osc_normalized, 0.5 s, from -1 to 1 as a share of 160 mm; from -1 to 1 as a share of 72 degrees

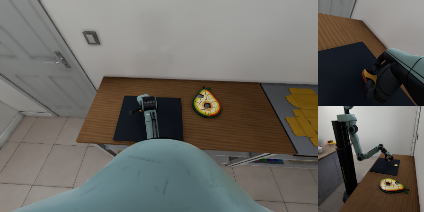R 544 144 906, 0 1 -100, 92 38 0, 17, tips 22 31 129, 23 80 130, 8 54 75, -13 52 67. Base. Camera 100 5 1632, 55 4 -83, 7 -100 0

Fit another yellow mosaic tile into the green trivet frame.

[0.156, -0.783, 0.075, 0.001, -0.003, 0.213, 0.98, 0.000, 0.000, 0.000, 0.000, 0.000, 0.000, 0.000, 0.000, 0.000, 0.000, 0.000, 0.000, 0.000, 0.000, 0.000]
